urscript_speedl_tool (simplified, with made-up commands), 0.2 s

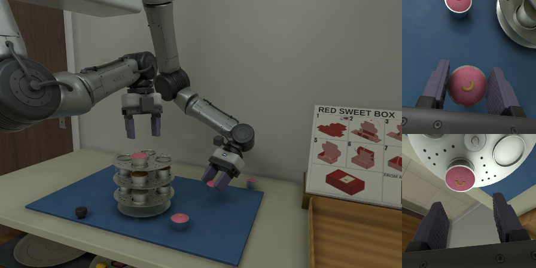R -147 169 717, 8 99 -13, 85 0 52, 58. L 49 331 780, -55 71 -44, -63 0 78, 48. Base. Camera 426, 1 23 97, 100 -4 0

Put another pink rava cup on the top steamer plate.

right: speedl(in_tool([-0.060, 0.035, -0.054, 0.04, 0.58, 0.41]), a=5)
right: rq_move(98)
left: speedl(in_tool([0.160, 0.114, -0.109, 0.00, 0.00, 0.00]), a=5)
left: rq_move(131)
set_base([0.000, 0.000, 0.00])
